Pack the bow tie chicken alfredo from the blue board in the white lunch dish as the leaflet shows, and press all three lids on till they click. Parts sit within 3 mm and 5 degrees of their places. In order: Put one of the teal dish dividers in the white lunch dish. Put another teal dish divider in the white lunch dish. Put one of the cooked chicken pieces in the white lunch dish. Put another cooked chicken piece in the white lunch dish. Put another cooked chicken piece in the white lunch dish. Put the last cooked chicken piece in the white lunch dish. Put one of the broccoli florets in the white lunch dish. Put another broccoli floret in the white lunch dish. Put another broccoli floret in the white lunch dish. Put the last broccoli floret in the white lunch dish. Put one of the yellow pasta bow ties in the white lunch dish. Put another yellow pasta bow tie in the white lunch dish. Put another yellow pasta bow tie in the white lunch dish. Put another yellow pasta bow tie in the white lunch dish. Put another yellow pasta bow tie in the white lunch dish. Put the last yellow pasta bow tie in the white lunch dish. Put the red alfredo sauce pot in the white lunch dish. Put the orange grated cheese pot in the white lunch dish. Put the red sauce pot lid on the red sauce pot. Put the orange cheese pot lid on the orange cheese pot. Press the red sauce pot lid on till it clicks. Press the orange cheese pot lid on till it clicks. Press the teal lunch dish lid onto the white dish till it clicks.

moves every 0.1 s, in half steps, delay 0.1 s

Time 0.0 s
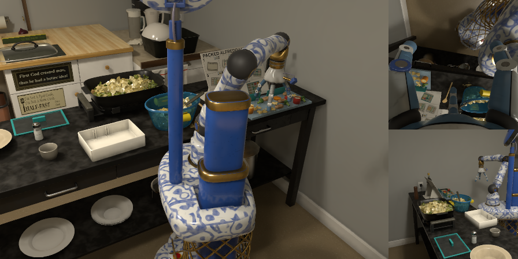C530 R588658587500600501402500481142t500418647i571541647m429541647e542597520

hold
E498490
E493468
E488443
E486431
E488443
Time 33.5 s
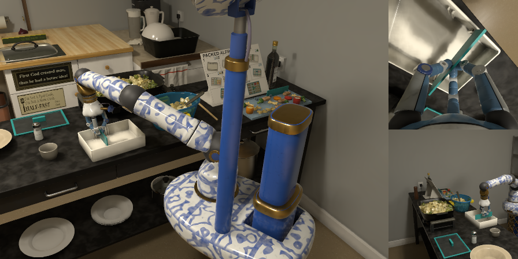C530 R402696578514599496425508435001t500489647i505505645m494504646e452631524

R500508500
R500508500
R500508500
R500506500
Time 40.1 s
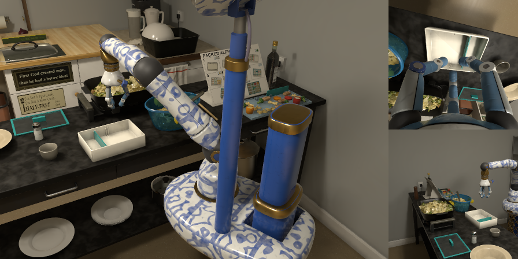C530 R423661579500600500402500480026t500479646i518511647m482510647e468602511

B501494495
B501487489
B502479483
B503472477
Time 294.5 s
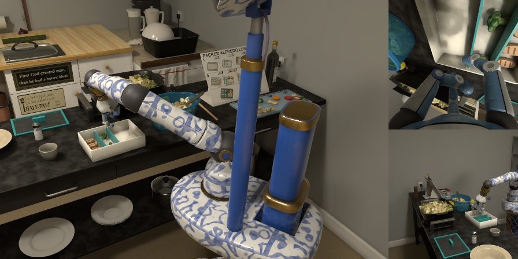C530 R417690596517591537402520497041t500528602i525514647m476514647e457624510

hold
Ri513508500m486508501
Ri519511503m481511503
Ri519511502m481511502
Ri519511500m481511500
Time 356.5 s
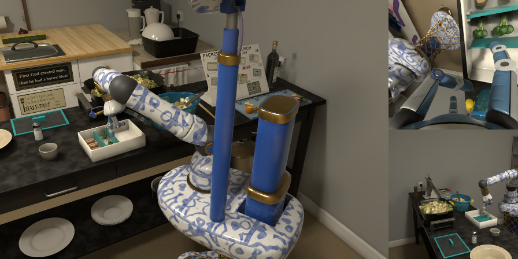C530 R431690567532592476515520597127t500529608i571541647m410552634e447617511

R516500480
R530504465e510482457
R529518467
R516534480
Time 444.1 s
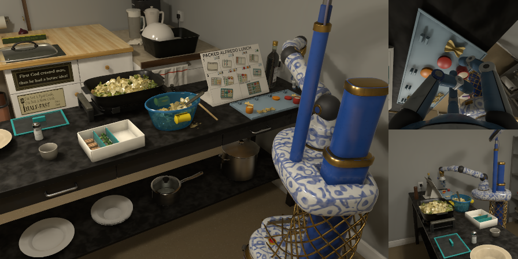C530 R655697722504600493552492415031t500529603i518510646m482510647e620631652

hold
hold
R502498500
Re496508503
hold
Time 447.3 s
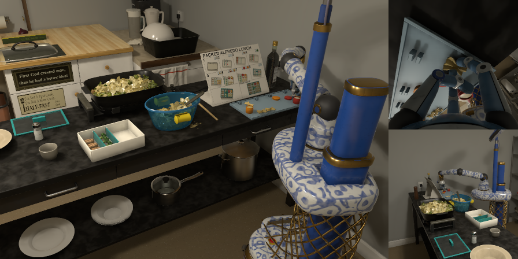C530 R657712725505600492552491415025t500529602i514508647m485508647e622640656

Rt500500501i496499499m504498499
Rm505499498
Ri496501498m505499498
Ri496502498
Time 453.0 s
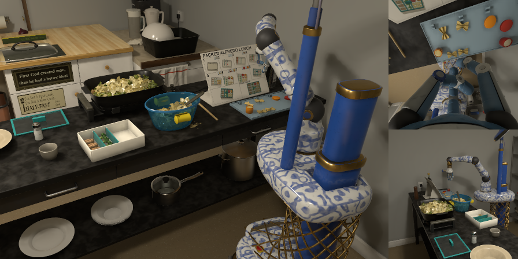C530 R596661688500600503597501475020t500528601i513508647m491506645e580600606

hold
Rt500500501
hold
Rt500500501
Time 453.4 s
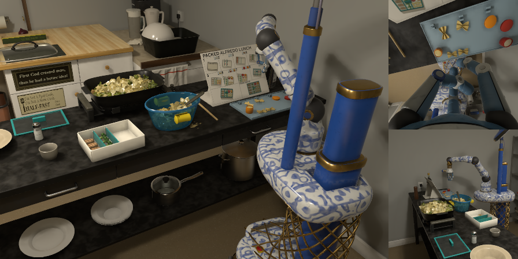C530 R596661687500600503597501475021t500528602i513508647m491506645e580600606

R500500500t500500501
R498500500
Rt500500499
R498500498t500499498
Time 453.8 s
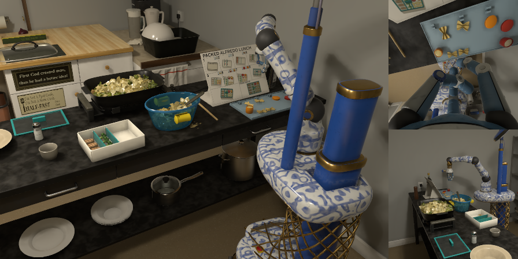C530 R595661687500600503597501475020t500528602i513508647m491506645e579600606

hold
hold
Ri505502500m496501501
Rt500501501m491504501
Rm491504501
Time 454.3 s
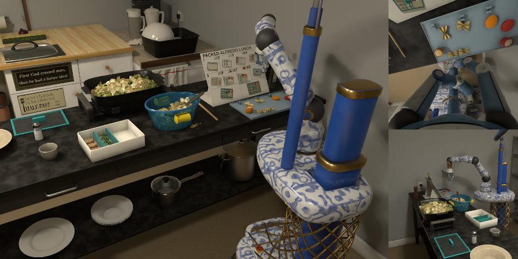C530 R595661687500600503597501475022t500528600i515509647m489506646e579600605

Rt500501502i502501500
hold
hold
hold
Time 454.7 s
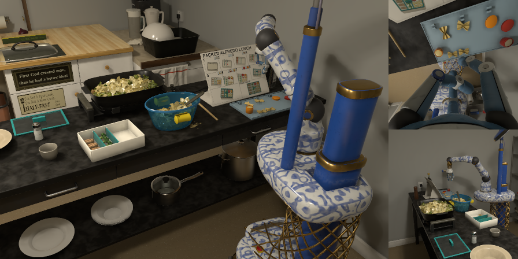C530 R595661687500600503597501475031t500529603i518510647m482510646e579600605

hold
hold
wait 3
R502500500
hold
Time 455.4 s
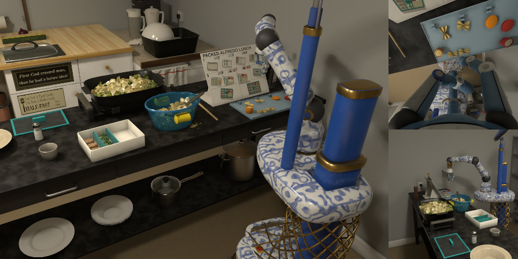C530 R595661687500600503597501475031t500529603i518510647m482510646e579600605

hold
hold
R498524510500494500500
R493552518498486498500
R491574526496476496500
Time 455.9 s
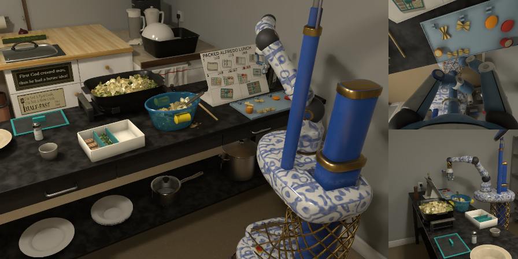C530 R595664688500600503598501478031t500529603i518510647m482510646e579602608

R491580528498470494500e481538533
R491582528498468494500
R489582526498466492500
R489582526500468494500
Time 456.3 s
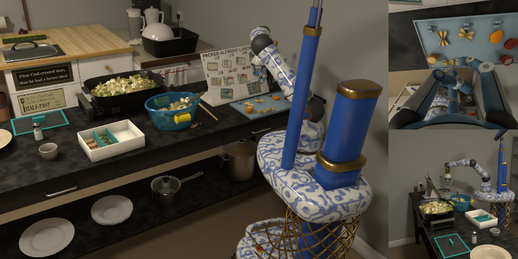C530 R593682694504600500600496499031t500529603i518510647m482510646e575610615

R491576524500474494500
R493556520500482496500
R497538514502488498500
R498518506502494500500
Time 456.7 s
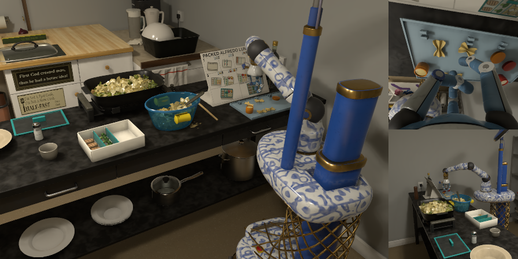C530 R591697699508600501598492517031t500529603i518510647m482510646e574616620

R500506500
hold
hold
hold
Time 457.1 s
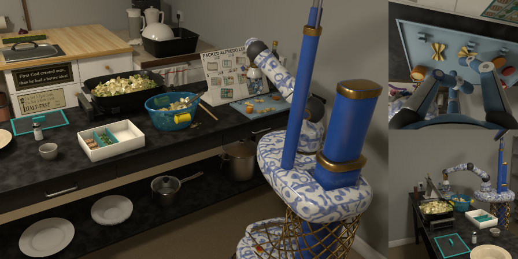C530 R591697699508600501598492518031t500529603i518510647m482510646e574617620

R500526498500498500500
R500552498500496498500
R500558498e486528507
R500552498e488526507
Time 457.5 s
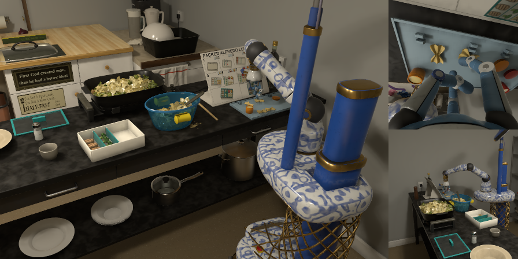C530 R591704699509600501598491520031t500529603i518510647m482510646e572620621

R500538498
R502524500
R510512500
R516504501
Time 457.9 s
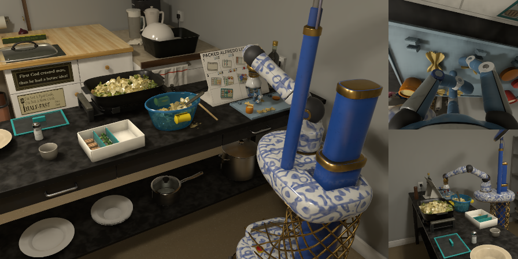C530 R591712699509600502598491520031t500529603i518510647m482510646e571623622

R518500501
R518494501
R514474501
R514452503
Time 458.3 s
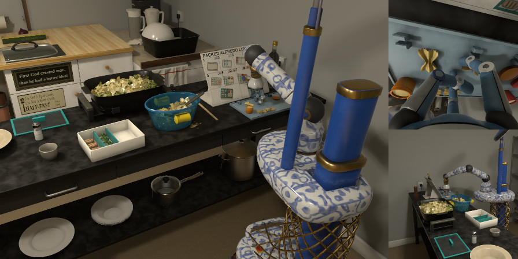C530 R595711699509600502598491520031t500529603i518510647m482510646e573621623

R530442509
R545446514
R545460514
R530472509
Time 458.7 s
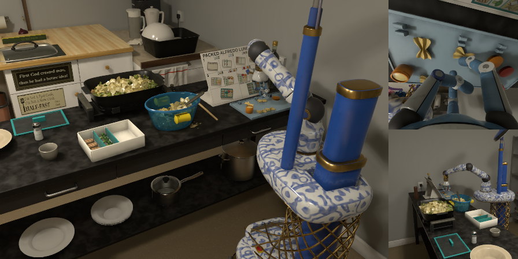C530 R602700701509600502598491520031t500529603i518510647m482510646e578617624

R516486505500500500500
hold
hold
hold
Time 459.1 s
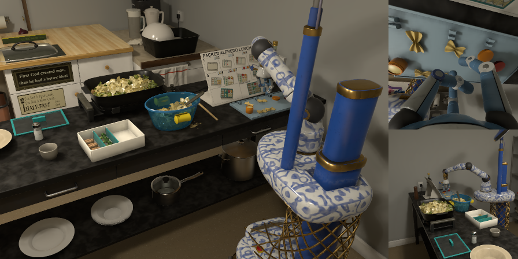C530 R605697702509600502598491520031t500529603i518510647m482510646e579616624

hold
R506498500500496500500
R508498500500494500500
R506500500
R502500500
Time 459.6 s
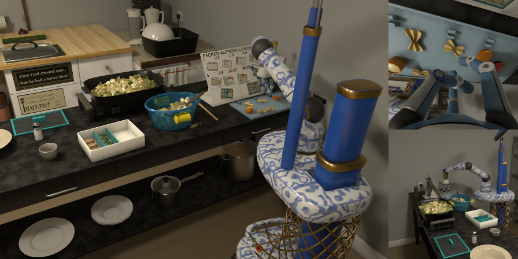C530 R606697702509600502597491522031t500529603i518510647m482510646e580616624

hold
hold
hold
R492524510e491520512
R483550517t500500499e489536520
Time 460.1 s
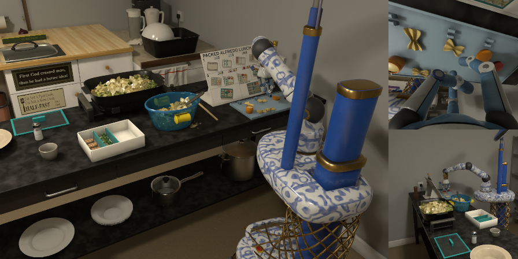C530 R606697702509600502597491522031t500529603i518510647m482510646e579617625

R485560515e489538520
R494552508
R498536502t500500501
R500522500
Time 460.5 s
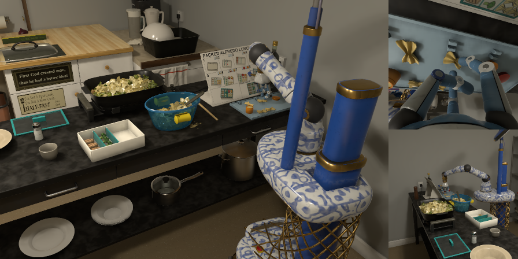C530 R603709705509600502597491522031t500529602i518510647m482510646e578623629

R500514500
R500512500
Rt500500499
hold
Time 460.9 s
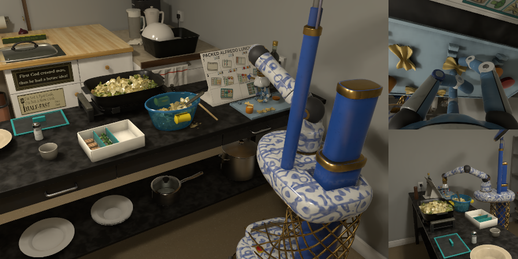C530 R603712705509600502597491522031t500529603i518510646m482510646e578624629

Ri501501500
Ri502502500
Ri502502501
Ri502502501
Rm500501501
Ri501501501
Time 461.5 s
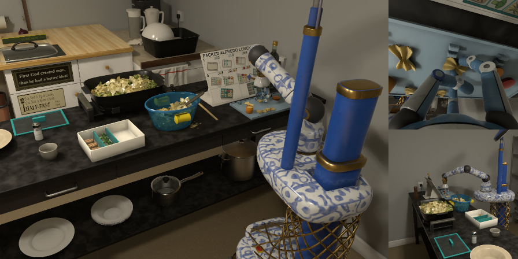C530 R603712705509600502597491522031t500529602i518511646m482510647e577624629

Ri500501501
Ri499500501
R500500500m500501500
Ri499499500
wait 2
Ri497498500m503498500
